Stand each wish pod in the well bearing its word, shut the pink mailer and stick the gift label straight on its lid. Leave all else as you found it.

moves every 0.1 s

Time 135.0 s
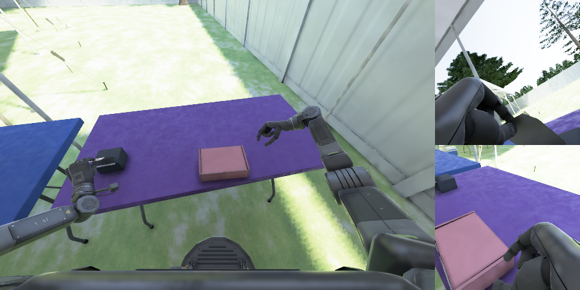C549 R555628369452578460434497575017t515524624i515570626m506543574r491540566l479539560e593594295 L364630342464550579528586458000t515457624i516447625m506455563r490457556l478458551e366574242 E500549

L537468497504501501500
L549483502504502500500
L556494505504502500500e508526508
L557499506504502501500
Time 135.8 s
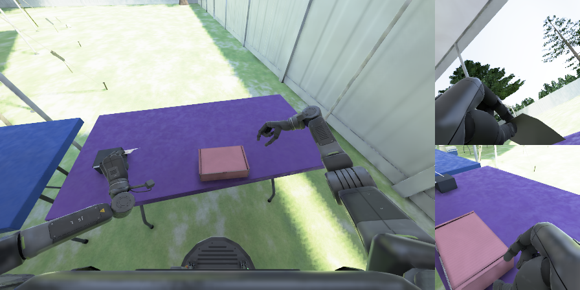C549 R555628369452578460434497575017t515524624i515570626m506543574r491540566l479539560e593594295 L403622345467541585525591466000t515457624i516447625m506455563r490457556l478458551e374591247 E500549

L557501506e527537517
L557501506503502500500e530535518
L557501506503502500500e534535517
L557501505504502501500e537532517
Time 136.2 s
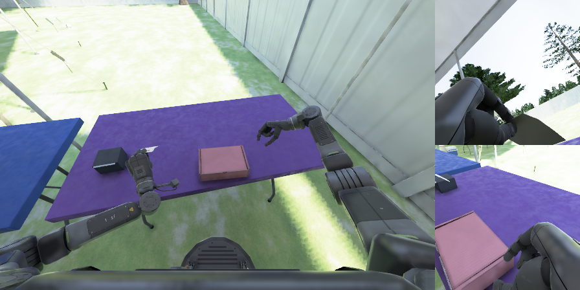C549 R555628369452578460434497575017t515524624i515570626m506543574r491540566l479539560e593594295 L423622347468538587524592469000t515457624i516447625m506455563r490457556l478458551e385605253 E500549

L556502505503501501500e539530517
L556502505503501500500e541527518
L556503505503502500500e542525517
L556503505e544522517
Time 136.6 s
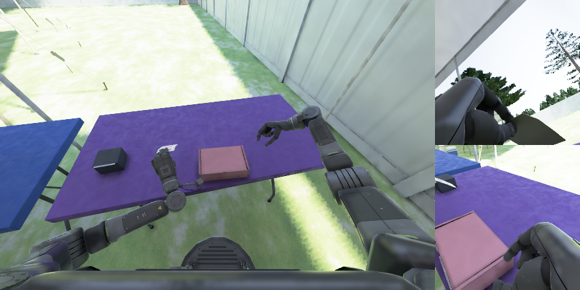C549 R555628369452578460434497575017t515524624i515570626m506543574r491540566l479539560e592594295 L448623350469533589523594473000t515457624i516447625m506455563r490457556l478458551e402617260 E500549

L556504505502501501500e545519516
L556504505503501500500e548515516
L556505504503502500500e549513515
R492499501 L555505504e549509513
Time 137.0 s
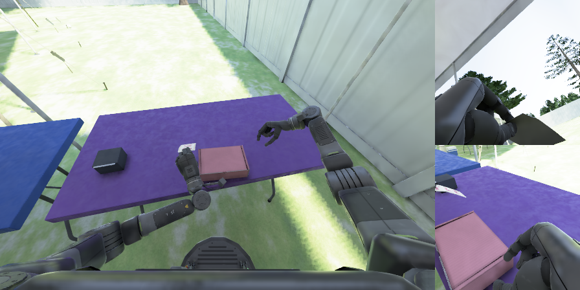C549 R555628369452578460434497575017t515524624i515570626m506543574r491540566l479539560e592594295 L471625352470530591522595476000t515457624i516447625m506455563r490457556l478458551e420623266 E500549

R478499504 L555506504502501500500e549505516
R462498507 L555507504502501500500e551501517
R451498510 L554508505502501500500
R447498511 L552508504501501500500
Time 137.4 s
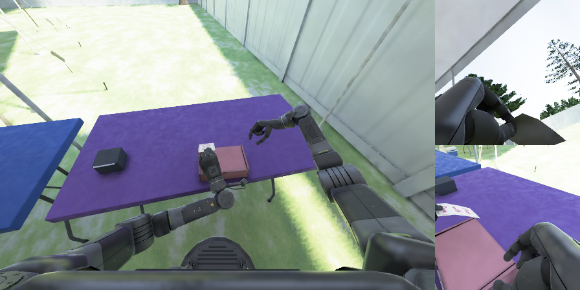C549 R543628372452578460434497575017t515524624i515570626m506543574r491540566l479539560e586594298 L493628354471527592521595478000t515457624i516447625m506455563r490457556l478458551e441624272 E500549

R449498511 L550508503501501500500e550490514
R460499508500501500500 L539505502e538486517
R477498504 L521501502e520490513
L505500500500501500500e505497504
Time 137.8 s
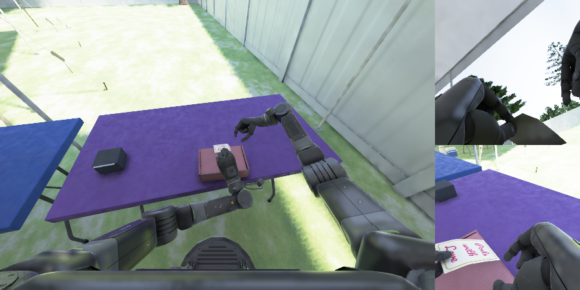C549 R527628375451578460434497575017t515524624i515570626m506543574r491540566l479539560e577594301 L509631356472526592521596480000t515457624i516447625m506455563r490457556l478458551e457620277 E500549

hold
hold
hold
hold
L498500499
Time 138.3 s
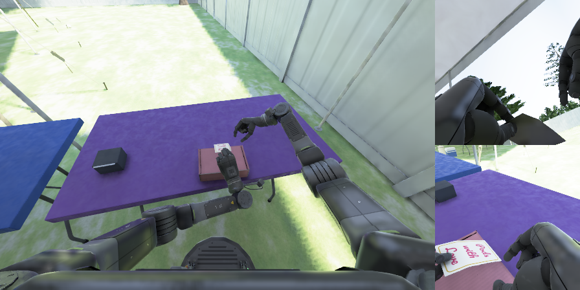C549 R527628375451578461434497575017t515524624i515570626m506543574r491540566l479539560e577594301 L509631356472526593520596480000t515457624i516447625m506455563r490457556l478458551e456620277 E500549

L497500499
hold
hold
hold
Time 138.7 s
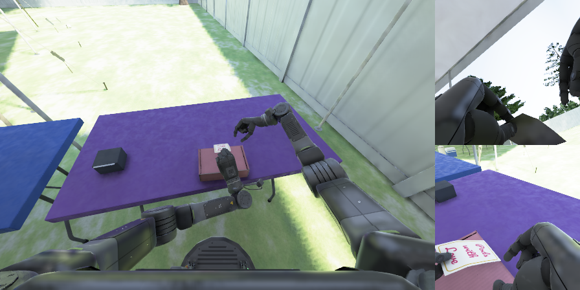C549 R527628375451578461434497575017t515524624i515570626m506543574r491540566l479539560e577594301 L508631356473526593520596479000t515457624i516447625m506455563r490457556l478458551e456621277 E500549

R494510495 L502515497497500502500e506498502
R489521490 L504530495494500504500e511498500
R487525489 L504533492490500503500e508501495
R490519491 L502525490486500500500
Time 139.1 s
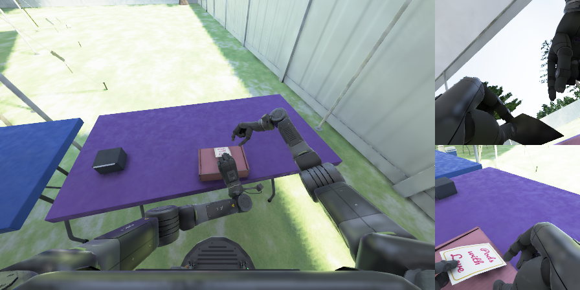C549 R524634373451578460434497575017t515524624i515570626m506543574r491540566l479539560e576598299 L509640354471531591517595473000t515457624i516447625m506455563r490457556l478458551e459620277 E500549

R491515492 L500517492483500498500
R491514492 L499513496482500497500e490502500
R492511494 L498509500481500497500e489497508
R494509495 L499504502482500498500e490494512
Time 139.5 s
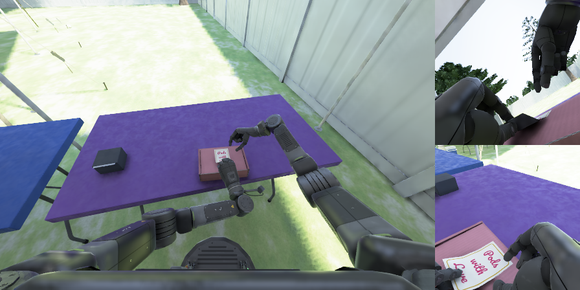C549 R521640371451578460434497575017t515524624i515570626m506543574r491540566l479539560e575601297 L510647352473553580520585451000t515457624i516447625m506455563r490457556l478458551e456621276 E500549

R497505497 L499501501487500499500e493496509
Lt502492497
hold
hold
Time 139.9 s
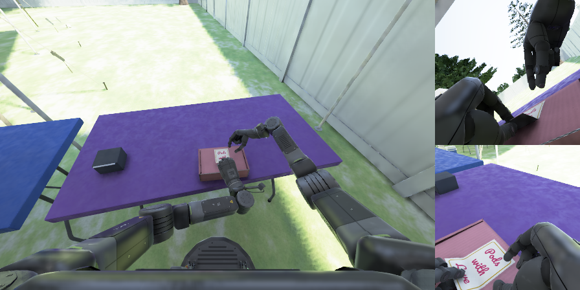C549 R521642370451578461434497575017t515524624i515570626m506543574r491540566l479539560e575602296 L510648352473562574520578441000t515457624i516447625m506455563r490457556l478458551e454620278 E500549

hold
hold
hold
R498498499 L500498499
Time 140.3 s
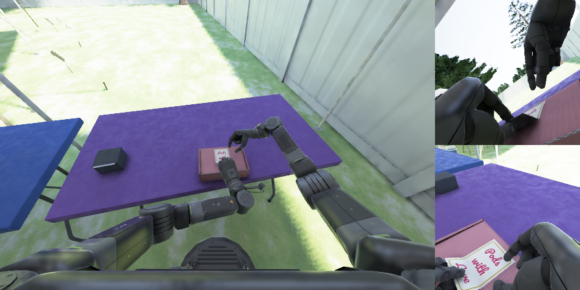C549 R521642370451578461434497575017t515524624i515570626m506543574r491540566l479539560e575602296 L510648352473562574520579442000t515457624i516447625m506455563r490457556l478458551e454620278 E500549

hold
hold
hold
R490502498
